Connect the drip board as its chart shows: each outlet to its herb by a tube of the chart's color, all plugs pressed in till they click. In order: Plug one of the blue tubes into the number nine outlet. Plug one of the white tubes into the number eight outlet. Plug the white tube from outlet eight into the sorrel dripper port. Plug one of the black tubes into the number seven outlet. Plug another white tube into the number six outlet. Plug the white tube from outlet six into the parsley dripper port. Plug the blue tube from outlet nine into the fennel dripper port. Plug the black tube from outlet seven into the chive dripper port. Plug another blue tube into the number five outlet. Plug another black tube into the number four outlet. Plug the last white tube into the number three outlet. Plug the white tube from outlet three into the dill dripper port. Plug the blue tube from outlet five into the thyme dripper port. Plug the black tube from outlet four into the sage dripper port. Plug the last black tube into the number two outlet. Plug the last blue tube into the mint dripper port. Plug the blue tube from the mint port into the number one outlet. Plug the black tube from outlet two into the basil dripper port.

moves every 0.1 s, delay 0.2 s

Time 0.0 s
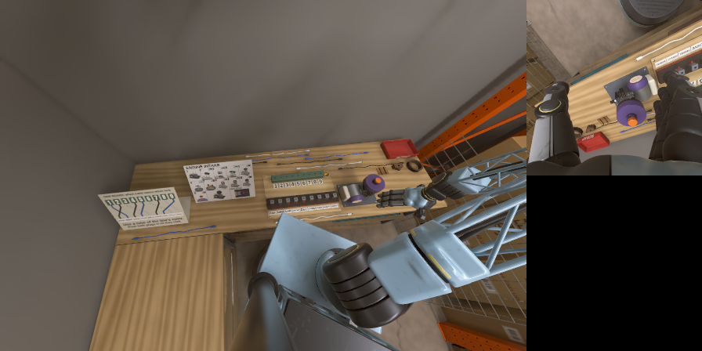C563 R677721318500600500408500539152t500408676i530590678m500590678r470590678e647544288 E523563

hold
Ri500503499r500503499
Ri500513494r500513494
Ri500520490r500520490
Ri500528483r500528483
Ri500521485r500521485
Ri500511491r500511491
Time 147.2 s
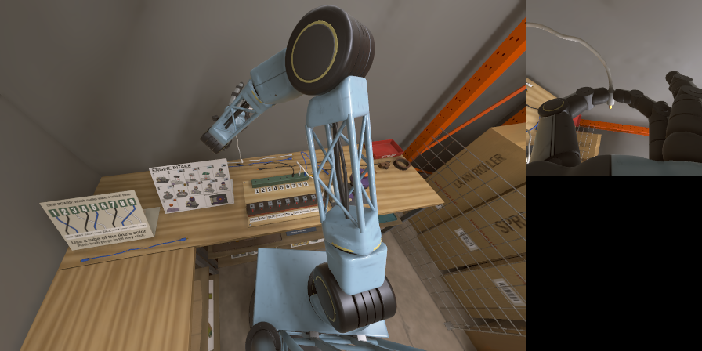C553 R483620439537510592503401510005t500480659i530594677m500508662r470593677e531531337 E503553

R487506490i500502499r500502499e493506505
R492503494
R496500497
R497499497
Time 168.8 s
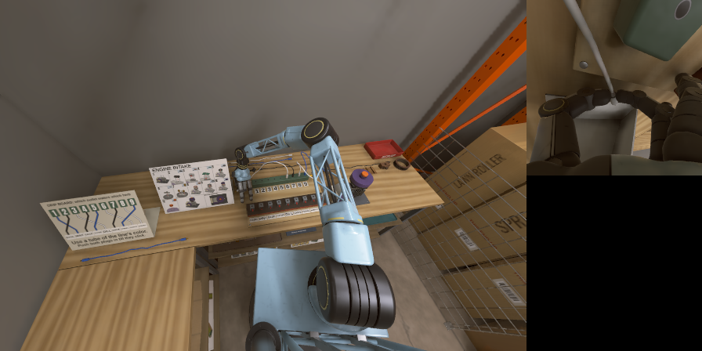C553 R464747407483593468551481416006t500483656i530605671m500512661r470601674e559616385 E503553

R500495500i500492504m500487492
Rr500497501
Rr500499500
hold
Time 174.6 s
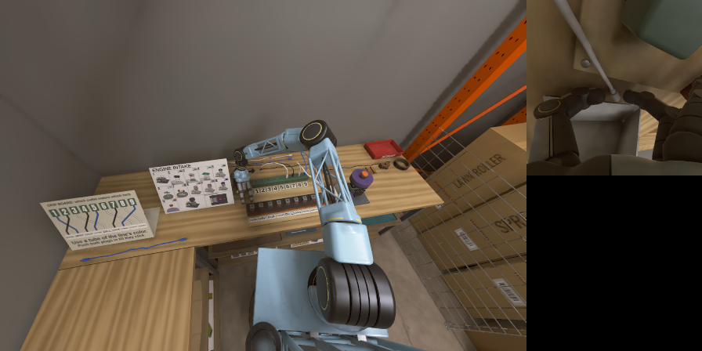C553 R462750408483593469552481417026t500474658i530625657m500524660r470624657e558619385 E503553

Rt500502501m500495500
Rm500495500
Rt500502502m500495500
R502505498t500502502m500495500
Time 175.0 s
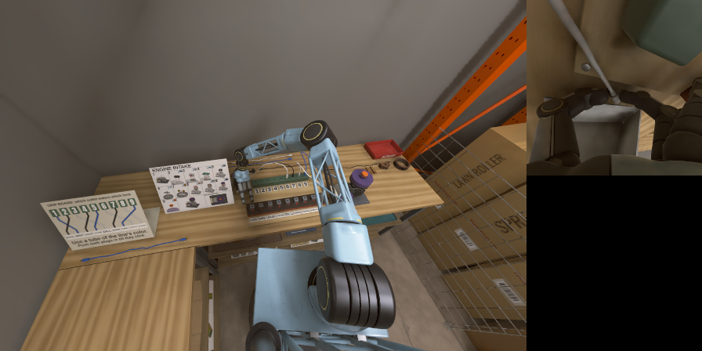C553 R463751408483594469552482416015t500479656i530625657m500517660r470624657e558619385 E503553

Rt500503502m500495500
Rt500500501i500499501m500496497r500500501
Rt500507497i500494505m500485491r500496504
Rt500513494i500493506m500477484r500493506
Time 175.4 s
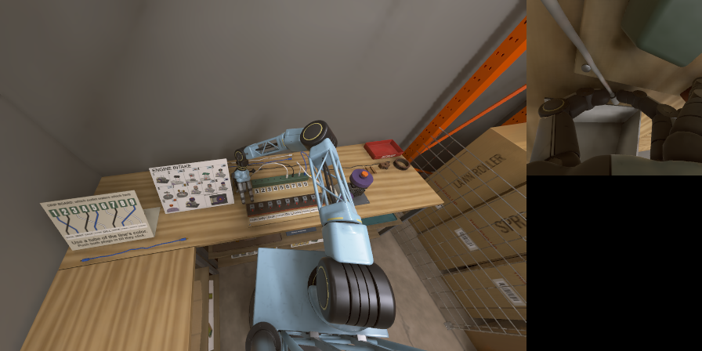C553 R463751408483594469552482416008t500481656i530625657m500513661r470624657e558619385 E503553

R501504498t500514493i500492506m500475483r500493506
R500501498i500492506r500492506
R499497499i500492506m500474483r500492506
R499492499t500515493i500492505r500492506e497494500
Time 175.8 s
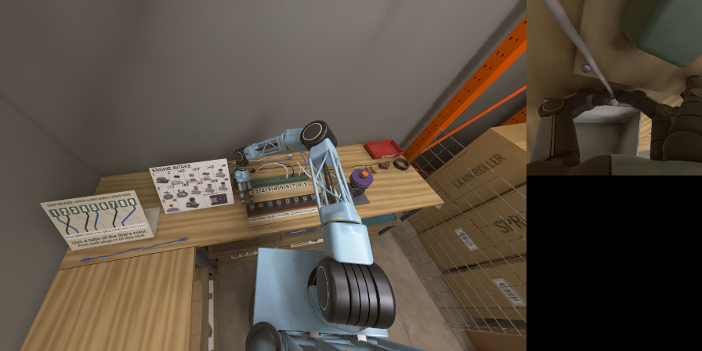C553 R463751408483593469552481416006t500482655i530617663m500512660r470618663e558620385 E503553

R499487500t500514494i500492505m500476484r500492505
R500481500t500511495i500492505m500480488r500492505
R501478500t500508497i500492505m500485491r500492505
R500485500i500492505m500486492r500492505
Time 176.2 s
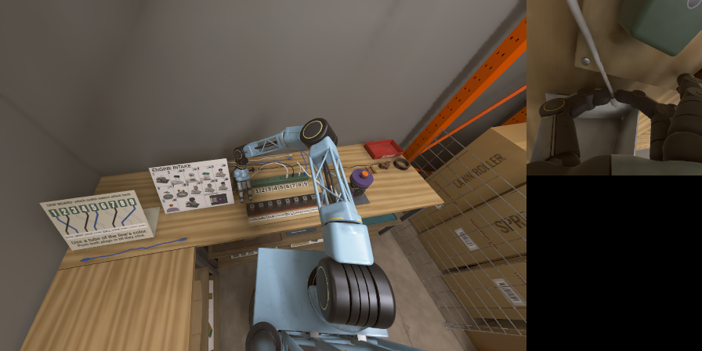C553 R462747408483593468552481417005t500483657i530608669m500511661r470608670e558617385 E503553

Ri500491504
Rr500497501
hold
Ri500498501m500485491
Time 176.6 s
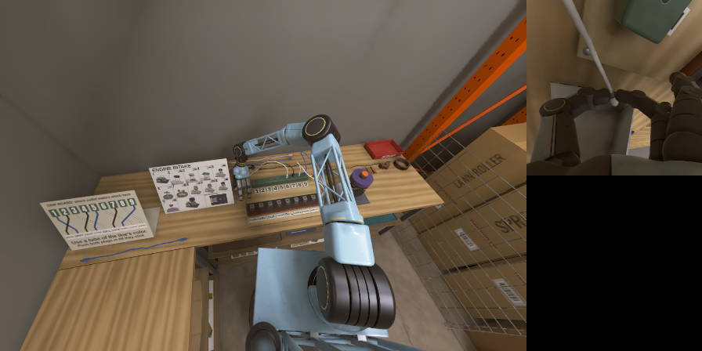C553 R462742408483593468552481417005t500483657i530597675m500511661r470600675e559613385 E503553

R500501500r500497501
R501510500
R501518500r500496502
R501519500
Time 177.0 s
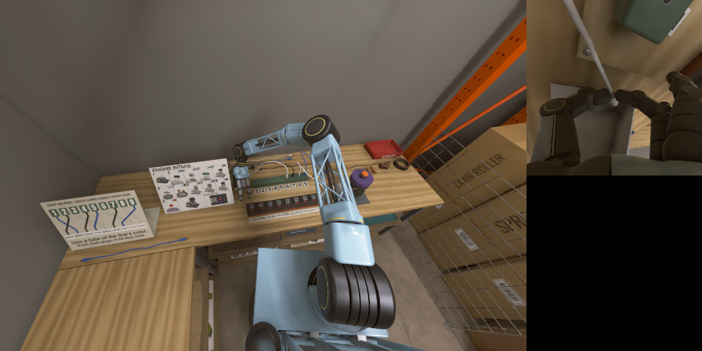C553 R462743408483593468552480417005t500483657i530595676m500511661r470598675e559613385 E503553

R501515500
R501509499m500484491
Rt500510495m500482489
Rt500512494i500496502m500479487
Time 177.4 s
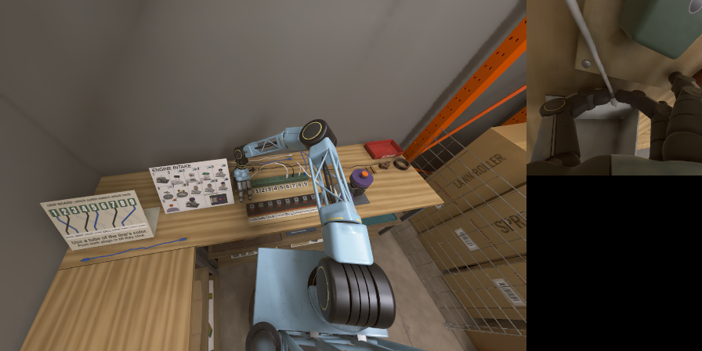C553 R463749408484593467551479417005t500483657i530599674m500511661r470595677e557618385 E503553

Rt500514492m500477484
Rm500476483r500500499
Rt500509495i500502499m500484489r500508496
Rt500498499i500509495m500500495r500519490
Rt500491502i500520487m500512498r500521488
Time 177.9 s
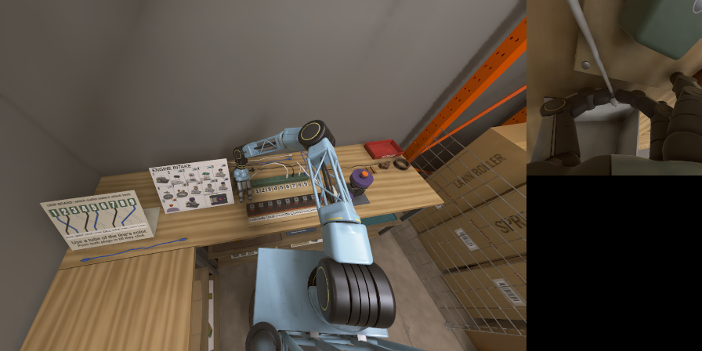C553 R463749408485593466551478417005t500483658i530600674m500511662r470594676e556619385 E503553

Rt500490501i500515491m500514499r500516489
Rt500491500i500514489m500513501r500511491
R500500501t500493501i500509493m500506501r500510492
Ri500504496m500501500
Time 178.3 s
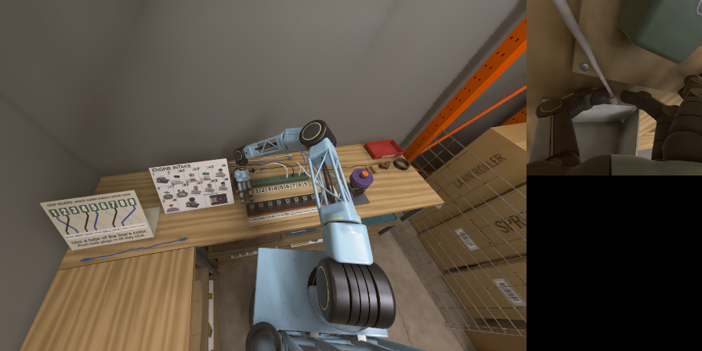C553 R463750407484593467551480417022t500477658i530619662m500522660r470616664e557619385 E503553

Rt500496501i500505496
hold
Ri500503497
Rt500498502i500501499
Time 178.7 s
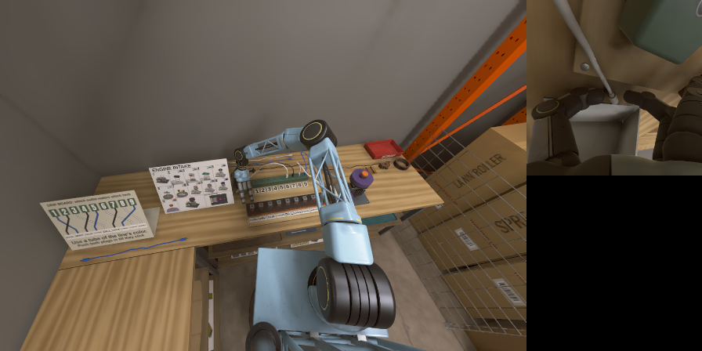C553 R463750408483593468552480417029t500472657i530624658m500525660r470625657e558619385 E503553

hold
R500498500
R499485499t500499502
R497471497t500500501
R497466497t500502499
